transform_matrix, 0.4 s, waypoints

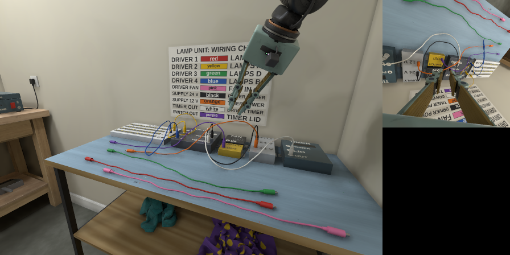R 817 -565 1052, 35 41 -84, -15 91 38, 23. Camera 185 -648 1155, 89 36 -29, 38 -92 0
matrix: -0.925 -0.150 0.349 0.817 0.006 0.913 0.409 -0.565 -0.380 0.380 -0.843 1.052; gripper: 0.023

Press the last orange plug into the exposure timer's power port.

matrix: -0.933 0.289 0.216 0.790 0.351 0.863 0.364 -0.446 -0.081 0.415 -0.906 1.049
